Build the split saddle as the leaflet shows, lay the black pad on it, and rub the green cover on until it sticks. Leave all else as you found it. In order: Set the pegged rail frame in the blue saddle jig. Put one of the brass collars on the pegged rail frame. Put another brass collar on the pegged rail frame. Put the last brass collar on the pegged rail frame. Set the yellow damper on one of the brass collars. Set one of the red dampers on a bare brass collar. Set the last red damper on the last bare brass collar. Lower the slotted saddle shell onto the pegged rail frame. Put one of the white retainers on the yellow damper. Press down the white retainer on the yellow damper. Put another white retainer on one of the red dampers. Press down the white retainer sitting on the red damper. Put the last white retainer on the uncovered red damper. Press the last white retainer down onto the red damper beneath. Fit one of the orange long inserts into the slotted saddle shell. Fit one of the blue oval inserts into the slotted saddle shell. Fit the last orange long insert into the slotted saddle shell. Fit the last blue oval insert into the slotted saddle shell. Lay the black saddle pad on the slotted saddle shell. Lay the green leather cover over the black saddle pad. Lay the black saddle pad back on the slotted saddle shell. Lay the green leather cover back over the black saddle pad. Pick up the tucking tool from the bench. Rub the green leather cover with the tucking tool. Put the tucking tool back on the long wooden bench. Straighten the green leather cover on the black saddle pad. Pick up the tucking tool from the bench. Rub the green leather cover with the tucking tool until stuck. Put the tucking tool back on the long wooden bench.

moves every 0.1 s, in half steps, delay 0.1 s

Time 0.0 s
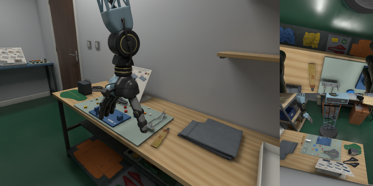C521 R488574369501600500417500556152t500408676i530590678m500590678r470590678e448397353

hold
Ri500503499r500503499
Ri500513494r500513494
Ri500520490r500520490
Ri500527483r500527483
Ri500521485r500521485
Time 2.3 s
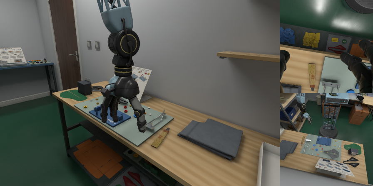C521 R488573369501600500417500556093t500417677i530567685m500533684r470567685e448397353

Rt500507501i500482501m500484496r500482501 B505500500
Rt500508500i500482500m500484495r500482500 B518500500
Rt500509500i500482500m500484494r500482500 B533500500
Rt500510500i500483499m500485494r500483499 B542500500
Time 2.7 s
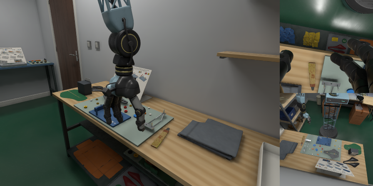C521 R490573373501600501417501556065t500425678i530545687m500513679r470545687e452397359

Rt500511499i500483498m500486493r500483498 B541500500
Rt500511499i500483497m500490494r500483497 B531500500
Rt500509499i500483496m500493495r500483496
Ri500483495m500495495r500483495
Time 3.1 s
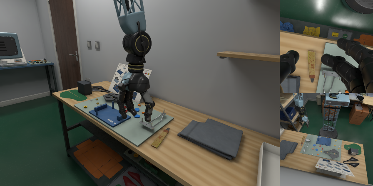C521 R499574386500600500417500556037t500437677i530523684m500497671r470523684e459397370

Rt500503499i500484495m500496495r500484495
Ri500488495m500496495r500488495
Ri500492496m500496495r500492496
Ri500494496m500496495r500494496
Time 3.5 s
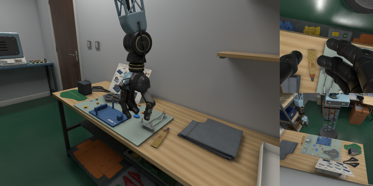C521 R499574386501600500417500556027t500441676i530505678m500492665r470505678e459397370

Ri500495496m500497495r500495496
Ri500496496m500497495r500496496
Ri500496496m500497495r500496496
Ri500496496m500498495r500496496
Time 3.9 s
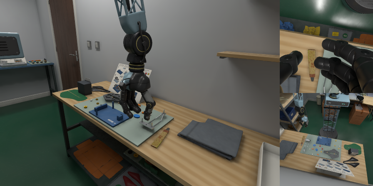C521 R499574386501600500417500556023t500441676i530499673m500488659r470499673e459397370

R501498503500502500500i500496496m500498496r500496496
R506490513500510500500i500496496r500496496
R511480524500520500500i500497496r500497496
R515478533500530500500i500497496r500497496
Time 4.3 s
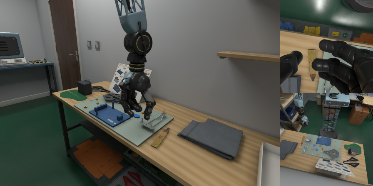C521 R499572387501600500420500560021t500441676i530494668m500485654r470494668e458395372

R515484536500536500500i500497496r500497496
R515488533500536500500i500497496r500497496
R516490534500536500500i500498496r500498496
R516488534500536500500i500498496r500498496
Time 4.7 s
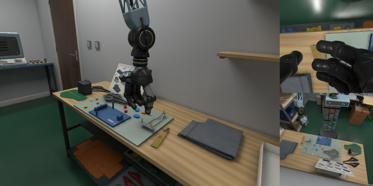C521 R503569394501600500438500578021t500441676i530491663m500485654r470491663e457394379

R515490536499536502500i500498496r500498496
R515490536500536500500i500498497r500498497
R515492536500536500500i500499498r500499498
R516492534500536500500
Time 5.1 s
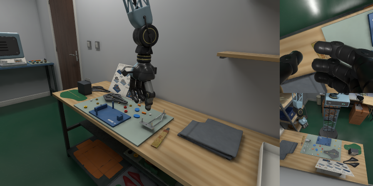C521 R506566402500600500462500592021t500441676i530488659m500485654r470488659e456394387

R517492537500536500500
R516492534500536500500
R516492534498536499500
R515492536500536500500
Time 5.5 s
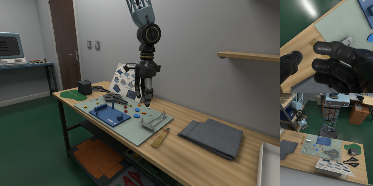C521 R510565410500600500489500599021t500441676i530488658m500485654r470488658e454395395

R515494536500536500500
R518494535500536500500
R517494537500536500500
R517494537500536500500
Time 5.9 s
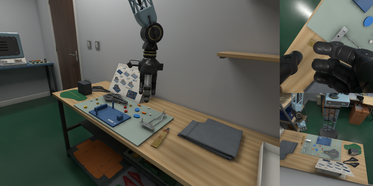C521 R514563417500600500516500599021t500441676i530488658m500485654r470488658e453397403

R516494534498536499500
R515496536500536500500e490510546
R515496536500536500500e491512544
R515498536500536500500
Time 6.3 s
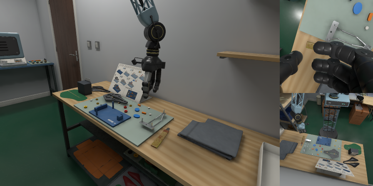C521 R517562425500600500542500591021t500441676i530488658m500485654r470488658e452399412

R518500535498536499500
R516504534500530500500
R515508533501524498500
R509508520
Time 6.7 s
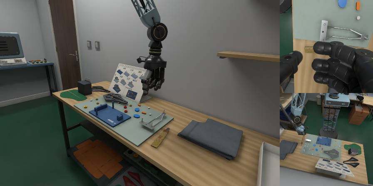C521 R521563433499600500563500578021t500441676i530488658m500485654r470488658e451403419

R503502507500504500500
hold
hold
hold
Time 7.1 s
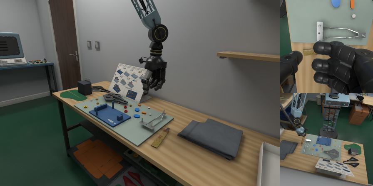C521 R521563434500600500566500575021t500441676i530488658m500485654r470488658e451404420

R498506499e499506502
R498516499e499516502
R500530500e498528499
R500540500e500540500
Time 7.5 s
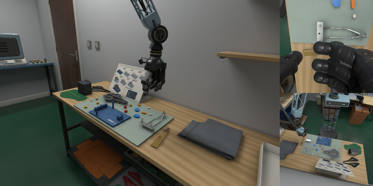C521 R521566434500600500566500575021t500441676i530488658m500485654r470488658e451407420

R500548500e502546501
R500550500e504546500
R500546500e503542499
R500542500e500540500
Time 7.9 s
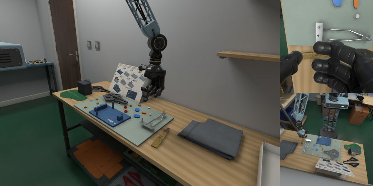C521 R521576434499600500566500575021t500441676i530488658m500485654r470488658e452417420

R500540500e500540500
R500538500e498538499
R500538500e498538499
R500538500e497538501
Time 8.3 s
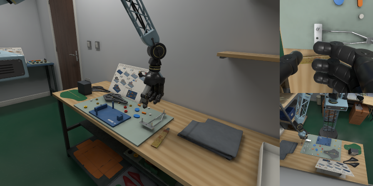C521 R521585434500600500566500575021t500441676i530488658m500485654r470488658e452426420

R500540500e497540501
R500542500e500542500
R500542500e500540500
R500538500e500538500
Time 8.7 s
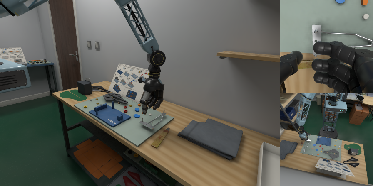C521 R521594434500600500566500575021t500441676i530488658m500485654r470488658e452435420

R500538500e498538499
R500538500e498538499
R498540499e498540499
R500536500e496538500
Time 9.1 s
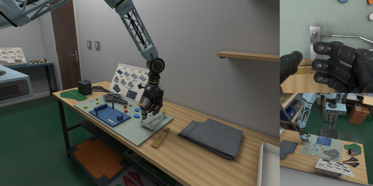C521 R521602434500600500566500575021t500441676i530488658m500485654r470488658e452443420

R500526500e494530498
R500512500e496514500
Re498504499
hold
